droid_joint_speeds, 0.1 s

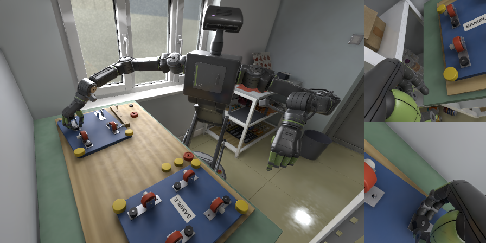R joints 43 79 -53 80 65 -46 31, 491 -578 46, 0 0 -100, 92 -39 0, 19, tips 15 29 124, 24 62 125, 6 64 124, -10 40 59, -21 39 54. L joints 62 74 -53 114 70 -69 28, 476 333 177, 0 0 -100, -99 17 0, 14, tips 15 -26 124, 15 -67 125, 6 -43 74, -9 -40 66, -21 -39 59. Torso joints 340. Base. Camera 972 176 565, -81 -28 -52, -37 93 8

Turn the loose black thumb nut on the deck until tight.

[0.10, -0.29, 0.08, 0.17, -1.03, -1.13, 1.98, 0.95, 0.003, -0.016, 0.005, 0.003, 0.018, 0.005, 0.000, 0.000, 0.000, 0.000, 0.000, 0.000, -0.004, 0.009, -0.009, 0.00, 0.00, 0.00, 0.00, 0.00, 0.00, 0.00, 0.85, 0.000, 0.000, 0.000, 0.000, 0.000, 0.000, 0.000, 0.000, 0.000, 0.000, 0.000, 0.000, 0.000, 0.000, 0.000, 0.000, 0.000, 0.000, 0.00]
